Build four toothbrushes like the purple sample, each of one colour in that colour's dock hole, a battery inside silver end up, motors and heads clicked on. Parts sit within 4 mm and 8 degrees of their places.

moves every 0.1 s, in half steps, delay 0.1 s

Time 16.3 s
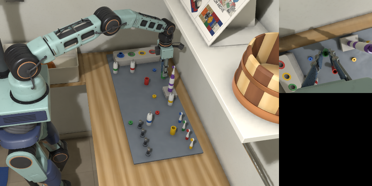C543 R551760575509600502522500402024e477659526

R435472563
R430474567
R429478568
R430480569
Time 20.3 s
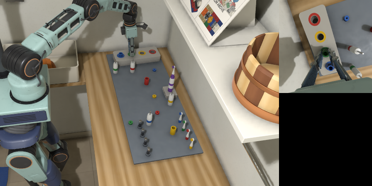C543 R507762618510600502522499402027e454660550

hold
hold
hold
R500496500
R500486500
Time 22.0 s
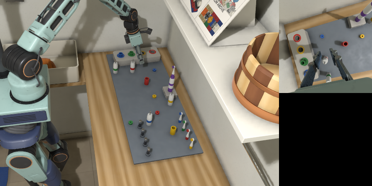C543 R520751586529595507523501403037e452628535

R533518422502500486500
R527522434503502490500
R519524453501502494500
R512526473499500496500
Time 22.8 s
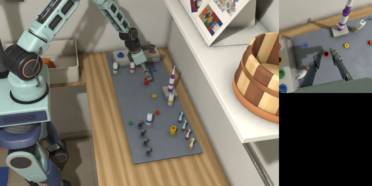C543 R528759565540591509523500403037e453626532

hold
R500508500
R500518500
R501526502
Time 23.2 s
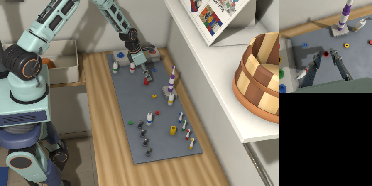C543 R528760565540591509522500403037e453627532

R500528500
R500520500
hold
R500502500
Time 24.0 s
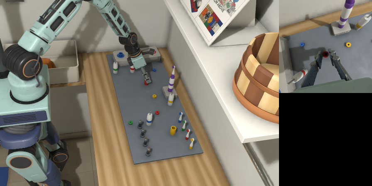C543 R528765565540591509522500403024e454630535

hold
hold
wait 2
R500492500
R501482502
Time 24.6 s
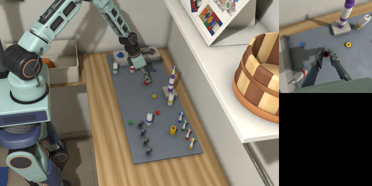C543 R528764565540591509522500403024e454630534

R503474513500496500500
R506468531500492500500
R509468554500490500500
R509472574500486500500
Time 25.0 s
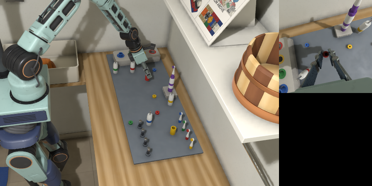C543 R529758571539591511527500404024e454628533

R513474589500480500500e519514495
R515474595500476500500e526520495
R517476593502474499500e527528499
R513480599503472500500e527536502
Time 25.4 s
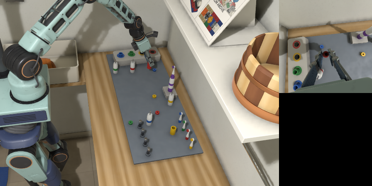C543 R533753591537591516543499410024e459632533

R514482600503472500500
R515484597502474499500
R513490596502476499500
R514496593503478500500
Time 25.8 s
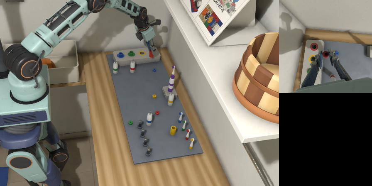C543 R536749612533591523560499420024e464645536

R513506579503482500500
R512514561503488498500
R506520541503492498500
R502520519
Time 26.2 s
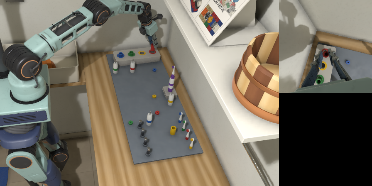C543 R538752626530591527568499426024e465661541

R502514506
R501506502
R500502500
R500500500
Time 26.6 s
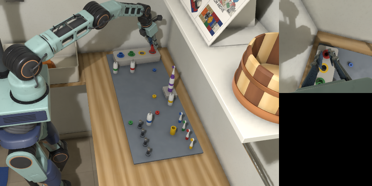C543 R538754627530591528568500427024e466664541

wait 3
R499500498497500500500
R499502498496500498500
R499504498
R500508500499500498500
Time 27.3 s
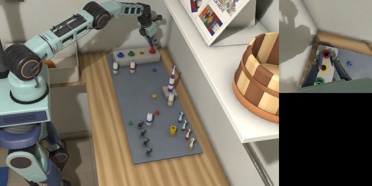C543 R538754626531591526568498426024e465664542

R500510500
R498512501
R500510500
R500510500
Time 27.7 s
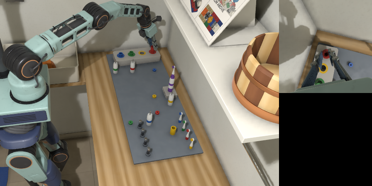C543 R538756626532591526568497426024e465666542

R500510500
R500510500
R500510500
R500510500
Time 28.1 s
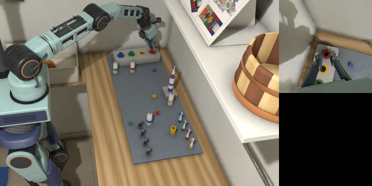C543 R538759626532591526568497427024e465667543

R500510500
R500510500
R500510500
R500506500
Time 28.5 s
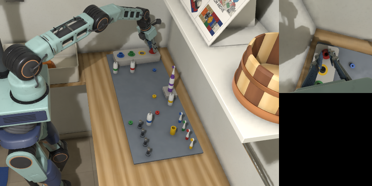C543 R538761626532591526568497426024e465669543

R500502500
hold
hold
R500500500500500500513
hold
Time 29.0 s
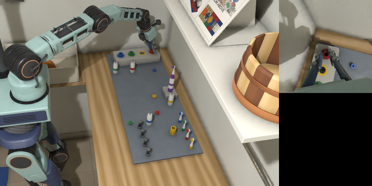C543 R538761626532591526568497427024e465669543

R500490500
R500478500
R499464496
R497456487500502500500
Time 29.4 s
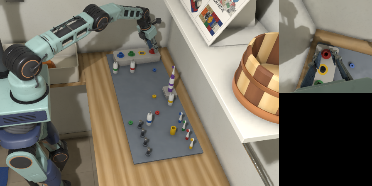C543 R538757626532591526568497427037e465665542

R495456464500504500500
R490462437498504501500
R490470412498506504500
R492478398498508504500
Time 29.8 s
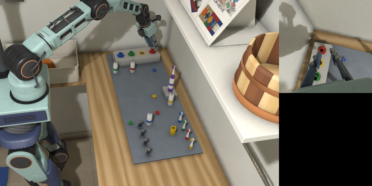C543 R536749614532591525565498424037e465645535

R492486392498510504500
R492490392498510504500
R496494390498510504500
R500496389496512505500
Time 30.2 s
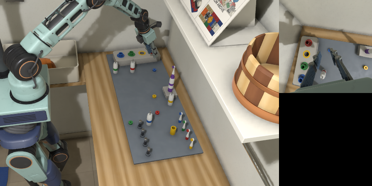C543 R535746593532592523560499420037e464632527

R504498391496512505500
R506500390496512505500
R508500390498512504500
R510500391498514504500
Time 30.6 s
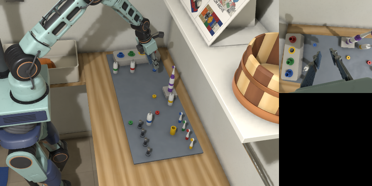C543 R535746568531593519553499415037e464622515

R512502392496514505500
R515502392496512505500
R517504391498512504500
R520504391498514504500
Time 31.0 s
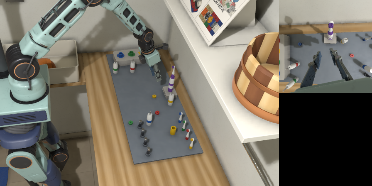C543 R538746544530594514544500410037e465617504

R524504393498514504500
R526504394498512504500
R526508394498512504500
R528510392498512504500
